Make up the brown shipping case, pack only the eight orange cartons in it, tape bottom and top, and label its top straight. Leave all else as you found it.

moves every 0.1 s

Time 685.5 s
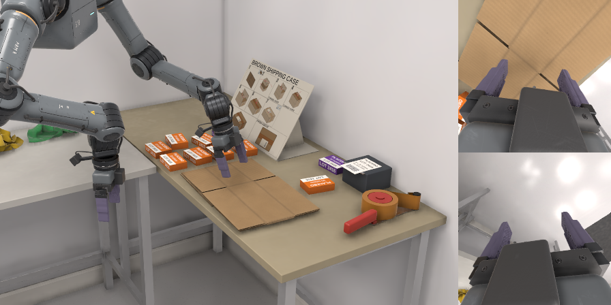C524 R417719629500600500491500400094e372621576 L502729719528596495443512419094e425658780

L496506547503525501500e517484547
L486507554504522506500e515481545
L479507558505519509500e512480542
L476505558506516511500e509480537
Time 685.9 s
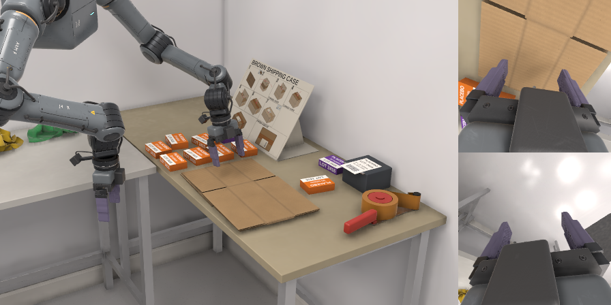C524 R417719629500600500491500400094e372621576 L495732743517598494419510442094e431650800

L475502556506512512500e507481531
L477499549505509512500e505483524
L481498537504506509500e503488517
L488498522503503506500e502492510
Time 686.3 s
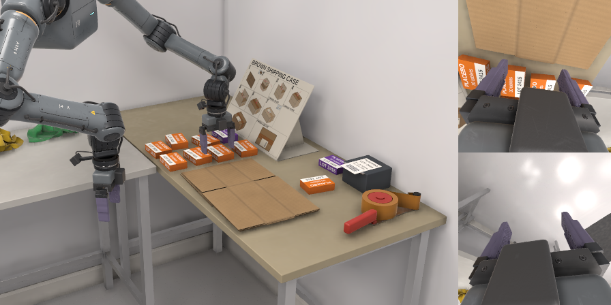C524 R417719629500600500491500400094e372621576 L485731763502600500412501453094e433643812

L495499509
hold
hold
hold
hold
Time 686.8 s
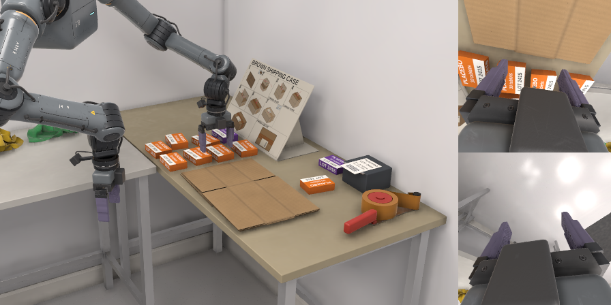C524 R417719629500600500491500400094e372621576 L485731764500600500412500453094e433642813

R502502503501498500500
R504504506502496499500
R506505510502495498500
R508507514503493497500e505506503
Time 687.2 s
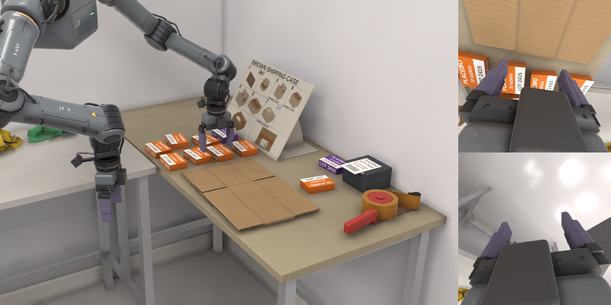C524 R418720631501600502496502400094e372623577 L485731764500600500412500453094e433642813

R511509517504490497500e507506503
R513510519504487496500e506509505 L500500500
R516511523505486494500e506511506
R517512526505484493500e508512507
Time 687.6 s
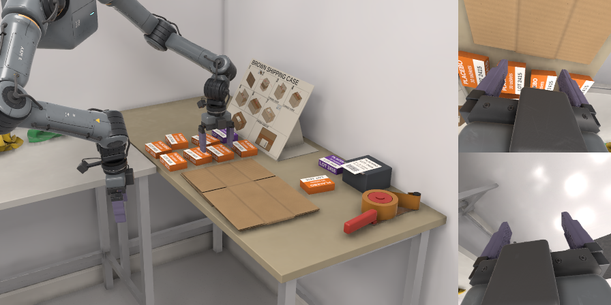C524 R424725640507599510515508402094e375627579 L485731764500600500412500453094e433642813

R520511528504482492500e510512508
R522512529504481491500e511513509
R524512530503479490500e512514510
R524511531502477488500e514513510
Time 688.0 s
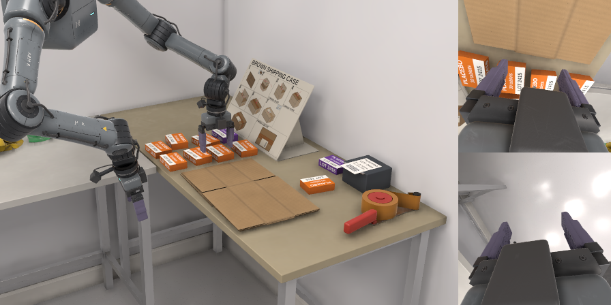C524 R434730653515597519545510411094e380633583 L485731764500600500412500453094e433642813

R526509531501477487500e515512511
R527509530499476486500e516512512
R527508530498475484500e517511512
R527506529496475483500e518510512
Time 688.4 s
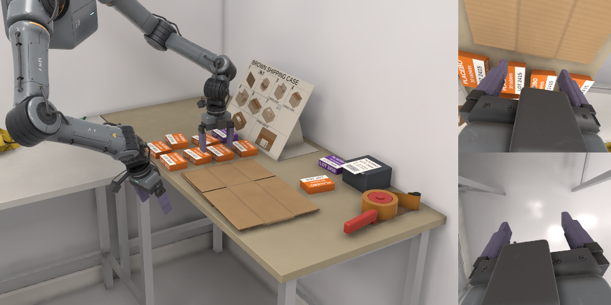C524 R446734667528592526575496434094e388638589 L485731764500600500412500453094e433642813

R527504527495476483500e518510513
R527503525493476483500e518509514
R526502523492476483500e519507514
R525501521491477483500e519505513
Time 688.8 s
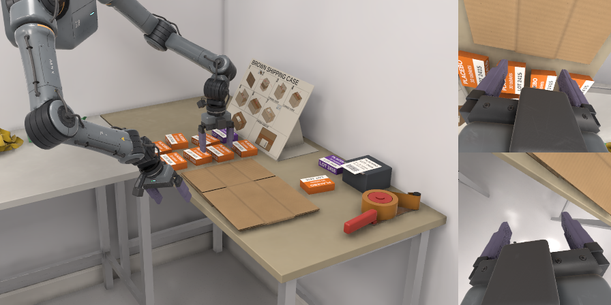C524 R456736678539587530589473463094e396642595 L485731764500600500412500453094e433642813

R524499519490479483500e518505513
R523498518490480483500e517504512
R521497515490482484500e517503511
R519496512490484485500
